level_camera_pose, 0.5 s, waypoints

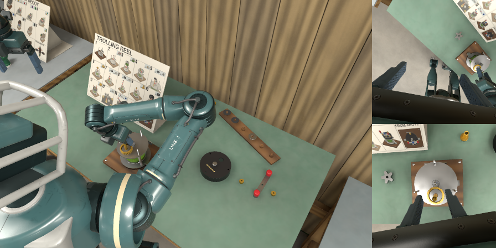R -248 822 624, 15 94 31, 90 0 -43, 46. L -536 575 724, 0 100 -1, 99 0 -11, 110. Base. Camera 990, -2 77 64, 100 3 0
R438706406515594531590500457046 L366644431500600499599500489110 B500500500

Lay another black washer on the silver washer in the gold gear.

R455698414515594531590499457046
